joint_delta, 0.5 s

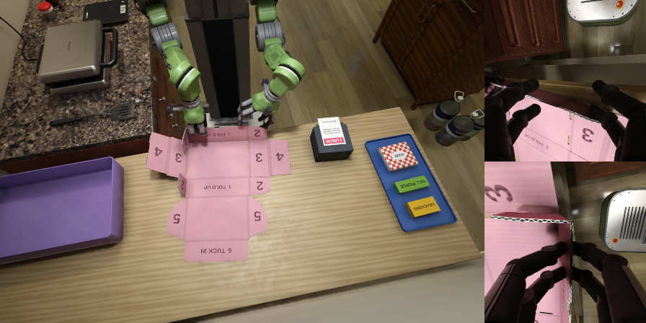R joints -21 -32 85 60 126 137 -32, 448 -69 55, 11 -1 -99, -99 -1 -11, 0, tips 18 -4 145, 18 8 145, -18 8 146, -18 -4 145. L joints 7 -32 77 72 142 157 30, 424 124 74, 1 -45 -89, -1 89 -45, 65, tips 19 41 147, 18 -40 146, -18 -40 147, -18 41 146. Torso joints 705. Base. Camera 987 109 897, -43 -3 -90, 3 100 -4

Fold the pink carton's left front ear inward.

R501502497498502499501501t500529479i500457466m500455463r500541467 L468656409434536459565501t500501500i500500500m500499500r500500500 B500500500
